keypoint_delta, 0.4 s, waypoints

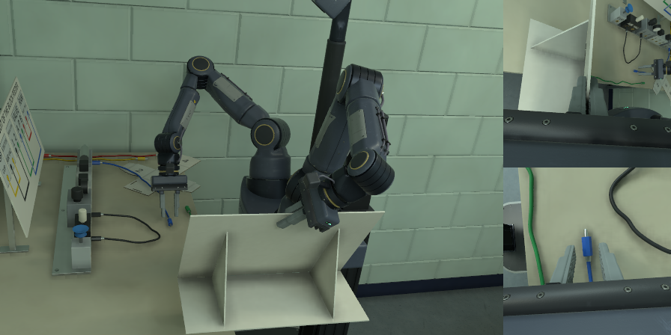R -168 904 1539, 12 90 -43, -97 0 -26, 31. L 128 586 1009, -65 71 28, -19 -50 85, 3. Base. Camera 1788, 4 42 91, 99 -10 0

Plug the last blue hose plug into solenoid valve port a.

R502516494500501499500501500 L500500500502501497500496504 B500500500
